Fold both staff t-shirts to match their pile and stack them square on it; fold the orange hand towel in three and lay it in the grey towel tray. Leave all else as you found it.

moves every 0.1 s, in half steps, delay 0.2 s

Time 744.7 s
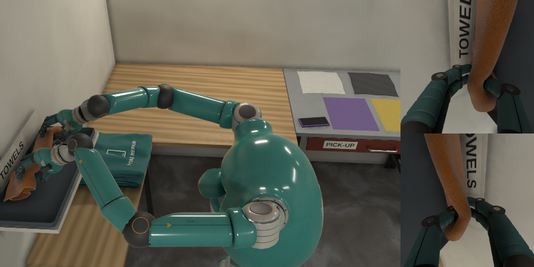C540 R374716512417555504445417503002t500486647i512505648m488505647e470711561 L370718464416554504554584498001t500520644i512501645m488502646e465715410

R513514499501500484500 L513512499498500484500
R514514500501500484500 L513512499499500483500
R513512499498500484500 L513512499499500483500
R512510500498500484500 L514510500498500484500
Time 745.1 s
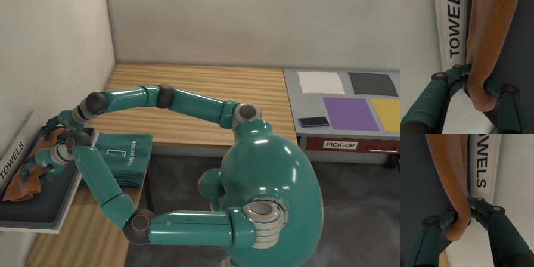C540 R376719511423563504437423503002t500486647i512504648m488505647e470710559 L372721464422563504563578497001t500520644i512501645m488502646e465713412

R512508500501500484500 L513510499498500484500
R512508500500500486500 L511508498500500486500
R512508500498500484500 L510508499500500486500
R510508499500500486500 L512508500500500486500
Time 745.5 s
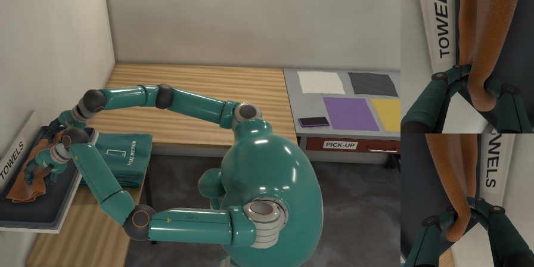C540 R379721511431573504428431504002t500485647i512504648m488505647e470708557 L375724464431572504572569496001t500520644i512501645m488502646e465712414

R510506499500500486500 L510508499500500486500
R510506499499500487500 L508506498499500487500
R510504499500500488500 L508504498498500489500
R507504500499500490500 L510504499498498489500
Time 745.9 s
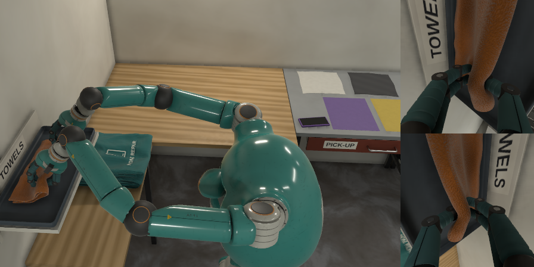C540 R382723511439579503421439504002t500485647i512504647m488505647e469707555 L378725464438579504578562496001t500520644i512501645m488502646e465710417

R507504500499500490500 L507504500499500490500
R506504502499500490500 L506504499499500490500
L503502499
hold
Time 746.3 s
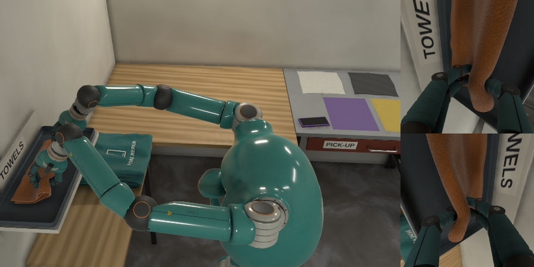C540 R383724511444583503417444504002t500485647i512504647m488505646e469706553 L379726464444582503582557496001t500521644i512501645m488502646e466708419

hold
hold
R498500499499500497500 L501500498501500496500
R497502501500500493500 L498502499500500493500
R497502501501500491500 L497502501499500490500
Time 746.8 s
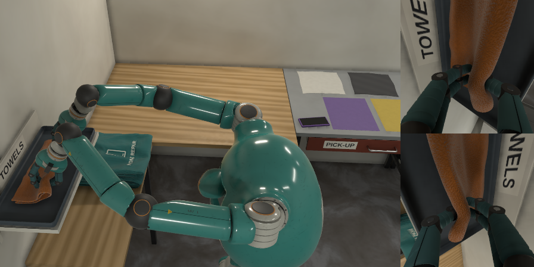C540 R383724511446584502416446505002t500485647i512504647m488505646e469706552 L379726464446584503584554496001t500521644i512501645m488502646e466708420

R497502501501500491500 L497504501499500490500
R497504501499500490500 L498502499499500490500
R497504501499500490500 L498504499499500490500
R497502501501500491500 L500502500499500490500
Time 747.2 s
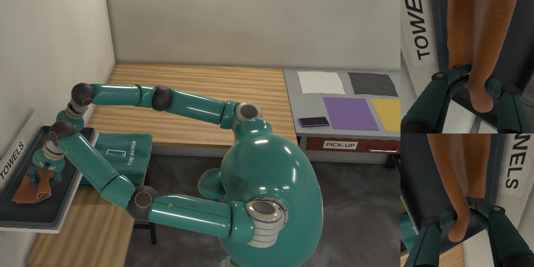C540 R383725511451587502413451504002t500485647i512504647m488505646e468704547 L379727464451587503587549496001t500521644i512501645m488502646e466705426

R499502502500500493500 L500502500498500492500
hold
L500502500
L498500499500500500500
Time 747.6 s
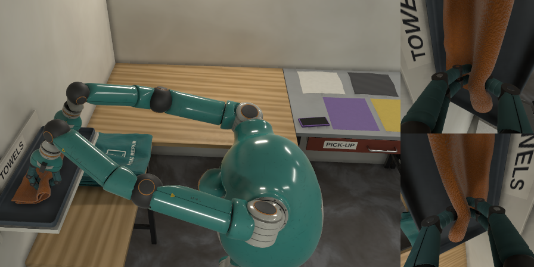C540 R383725511456590502410456505002t500485647i512504647m488505646e468703544 L379728464456590502590544495001t500521644i512501645m488503646e468701433

L499500497
hold
hold
L500500500
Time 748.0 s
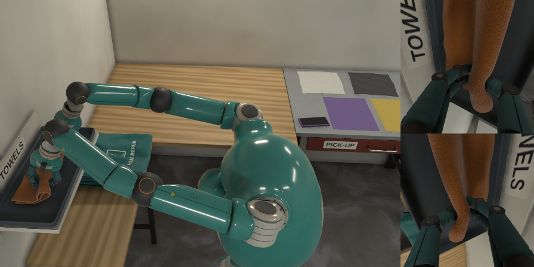C540 R383725511456590502410456505002t500485647i512504647m488505646e468703544 L379728464456590502590544495001t500521644i512501645m488503646e468701433

Rt500524487i500485491m500486492 Lt500483493i500510494m500510493
Rt500506495i500503497m500504498 L502500501t500495498i500491500m500491499
R502498501501500498500t500489498i500521499m500519500 L503500499501500498500t500506501i500474501m500473501
Rt500484499i500523500m500521501 Lt500510502i500477501m500476501
Rt500482500i500524500m500524501 L503498499t500512502i500474500m500474500
R501500498498500499500t500490500i500512500m500512500 L502498501498500499500t500507501i500486500m500486500
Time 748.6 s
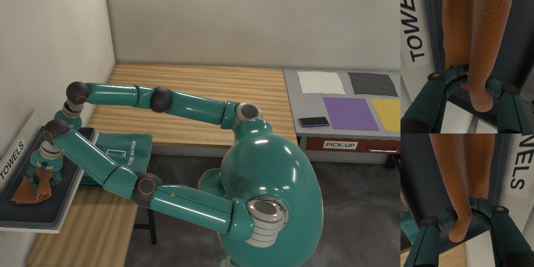C540 R383725512456590503410456504023t500478645i512518646m488518646e468702543 L379728464457590503590543496023t500524645i512483646m488484646e468701432

R503500499t500498500i500504500m500505500 L502500501t500502500i500493500m500493500
R503500499499500497500
Rm500499500 L503502499501500498500
R501498498
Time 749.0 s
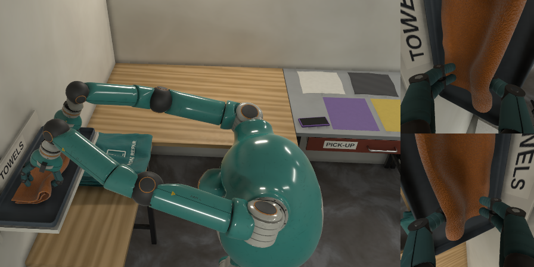C540 R383725512458591502410457505044t500469645i512530646m488530647e468702543 L380728464457590502590543495043t500531646i512470646m488471646e468701433

hold
hold
hold
hold
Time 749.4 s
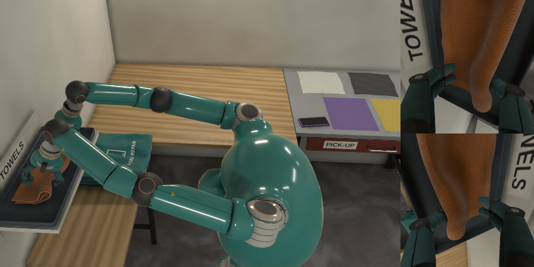C540 R383725511458591502409458505042t500470645i512529646m488529646e468702543 L380728464458591502590542495043t500531646i512470646m488471646e468701433

R506500499 L504498501
R510498499 L509496501
R513498499 L512496500
R514496500 L514496500
R517496499e503496517 L516496498
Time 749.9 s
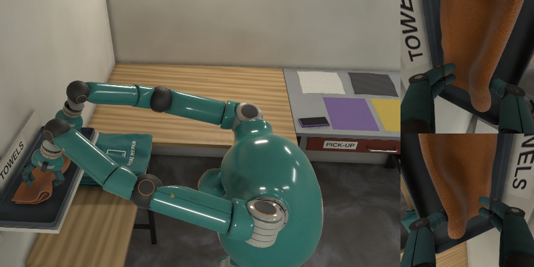C540 R385724511458591502410458505042t500470645i512529646m488529646e468703545 L381727464458591502590542495043t500531646i512470646m488471646e467702430

R517496499e503496517 L516494498
R517494499e502498516 L516492501
R517498499 L517496499
R516494498 L517492499
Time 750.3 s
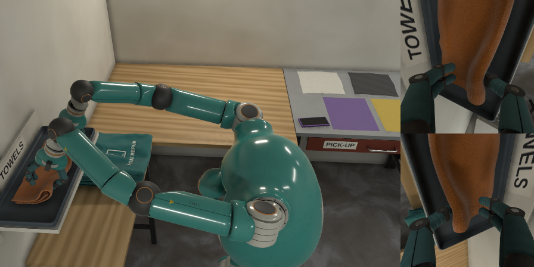C540 R389723511458591502410458505042t500470645i512529646m488529646e469702549 L385726464458591502590543495043t500531646i512470646m488471646e467704425

R517490499 L517490499
R518490498 L517490499
R516490498 L517492499
R514490500501500503500 L516492498499500502500
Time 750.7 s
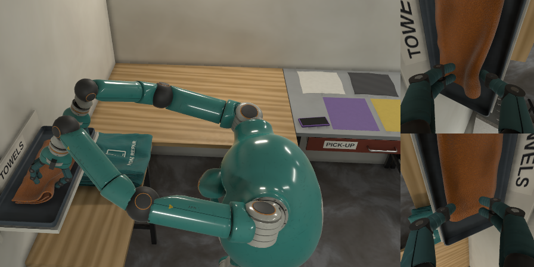C540 R392722511458590502410457505042t500470645i512529646m488529646e470703552 L389724464458591502590543495043t500531646i512470646m488471646e466705422

R514490500 L513490499
R513490499 L513488499
R511490498 L512488500
R511492498 L510492499
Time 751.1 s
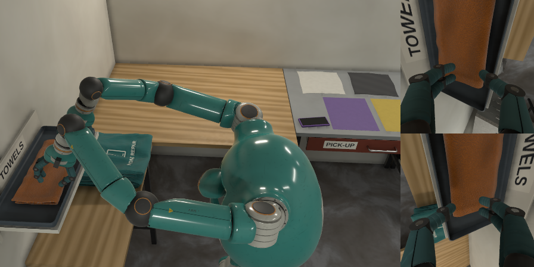C540 R395720511456590503410456505042t500470645i512529646m488529646e470702554 L391722463457590502590543495043t500531646i512470646m488471646e466705419

R510492499 L507494500
L504496501
hold
hold
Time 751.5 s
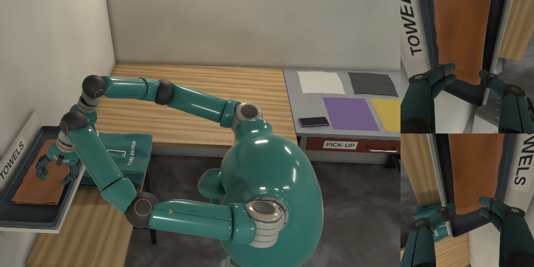C540 R397718510456590503410456505042t500470645i512529646m488529646e470702555 L393720463457590502590543495043t500531646i512470646m488471646e466705418

hold
R506494499499500504500t500491500i500509500m500509500 L507494500501500506500t500509500i500491500m500491500e500498481
R514488500500500507500t500483500i500517500m500517500 L516488498501500510500t500517500i500483500m500483500
R520482499501500510500t500482500i500518500m500518500 L521484497501500510500t500517500i500483500m500482500
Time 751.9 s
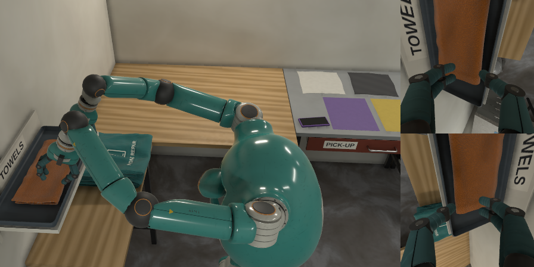C540 R398717511454589502411454505049t500466645i512533647m488533647e471702555 L394719463454589502589546495050t500534646i512467646m488467646e466704417

R523482498501500513500t500488500 L523484498502500511500i500488500
R524482499501500513500 L526484498501500513500
R527484499501500513500 L528484497500500514500
R530484498500500514500 L530482498502500516500
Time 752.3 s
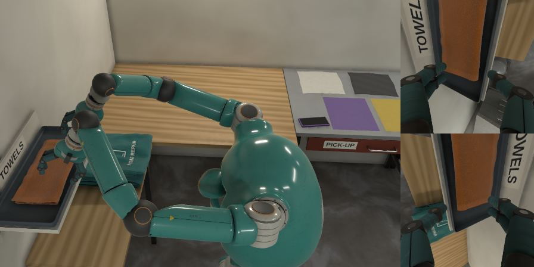C540 R402714510447585503415447504079t500452645i512547647m488547647e472702560 L398716463448585503585552496078t500548646i512453646m488453646e467706410

R533484498501500517500 L531484497502500518500
R533484498501500520500 L533486498501500520500
R530488498501500520500e512498529 L532486499501500517500e508498467
R530490498501500517500 L529488500501500517500e509490468
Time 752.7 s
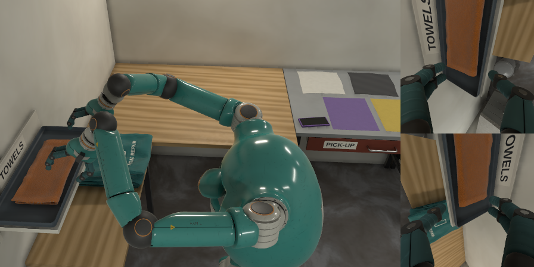C540 R409709510435576504424435504080t500451645i512548646m488548647e474702566 L406712462435576503576565496079t500549646i512452646m488452646e467708403

R527490499500500514500 L529490500502500516500e510490471
R526492498501500513500 L524494499501500513500
R523496498500500512500 L520496499501500510500
R513498499 L513498499500500507500
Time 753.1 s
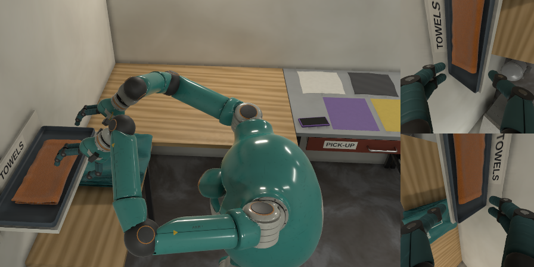C540 R414707510428569504431428504080t500451645i512548646m488548647e476702571 L411710462428569504569573497079t500549646i512452646m488452646e469707397

hold
hold
hold
hold
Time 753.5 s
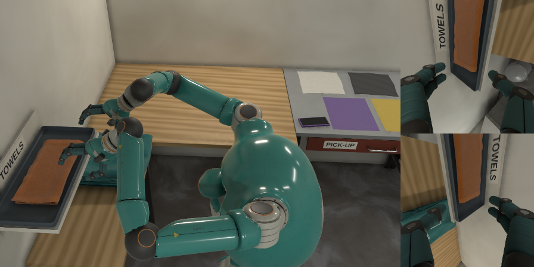C540 R416707509426567504433426504080t500451645i512548646m488548647e476702572 L412710462425566504566575497079t500549646i512452646m488452646e469707396

B499500500
B492500500
R502500501502500501500 B478500500
B463500500
R514492500 L514492500 B451500500
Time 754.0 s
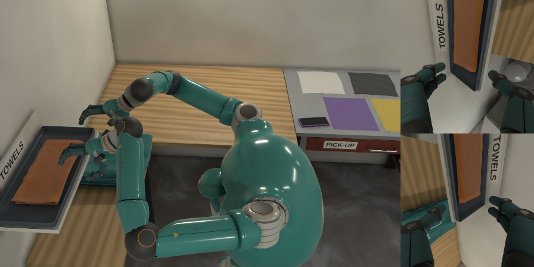C540 R417708510426567504433426504080t500451645i512548646m488548647e480702572 L413710462426567504567574497079t500549646i512452646m488452646e473707396

B444500501
B441500501
B445500500
B453500500
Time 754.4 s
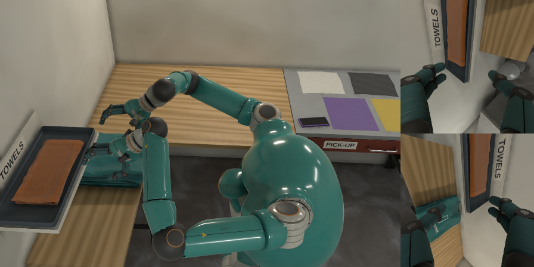C540 R440707509425566504434425503080t500451645i512548646m488548647e503702572 L436709462425566504566575497079t500549646i512452646m488452646e496707395

B464500500
B479500500
hold
hold
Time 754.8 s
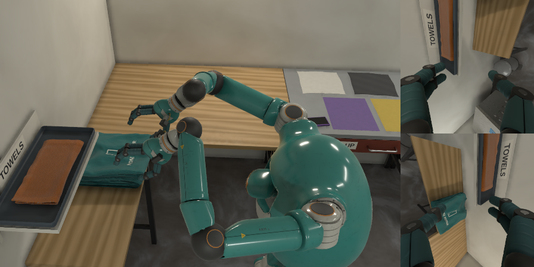C540 R460707509425566504434425503080t500451645i512548646m488548647e520702571 L456709461425566504566575497079t500549646i512452646m488452646e513707395

hold
hold
hold
hold
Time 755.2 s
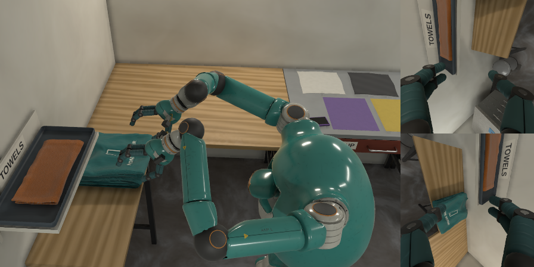C540 R458707509426567504433426503080t500451645i512548646m488548647e519702571 L454710461426567504567575497079t500549646i512452646m488452646e512707395

hold
hold
hold
hold
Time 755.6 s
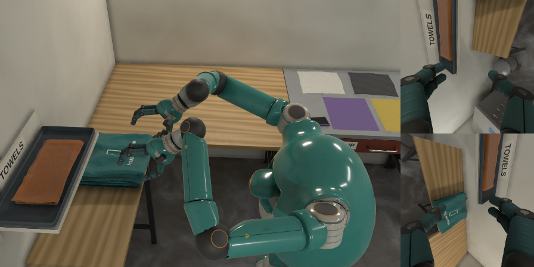C540 R458707509426567504433425504080t500451645i512548646m488548647e519702571 L455710461426567504567575497079t500549646i512452646m488452646e512707395

hold
hold
hold
hold
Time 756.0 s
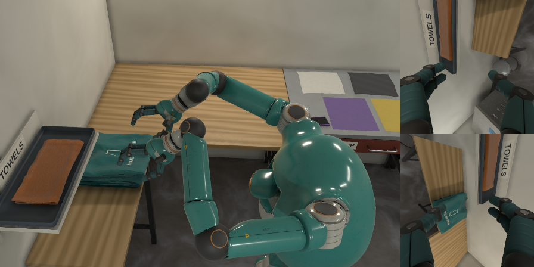C540 R459707509425566504434425503080t500451645i512548646m488548647e519702571 L455710461425566504566575497079t500549646i512452646m488452646e512707395

hold
L500500500
hold
hold
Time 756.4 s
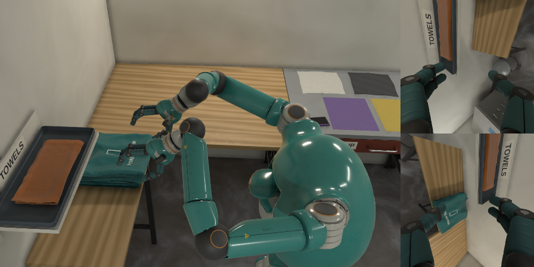C540 R459707509425567504434425503080t500451645i512548646m488548647e519702571 L455710461425566504566575497079t500549646i512452646m488452646e512707395

hold
hold
hold
hold
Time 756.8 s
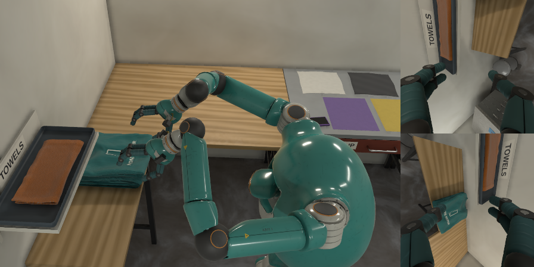C540 R459707509425567504434425503080t500451645i512548646m488548647e519702571 L455710461425567504566575497079t500549646i512452646m488452646e512707395

done
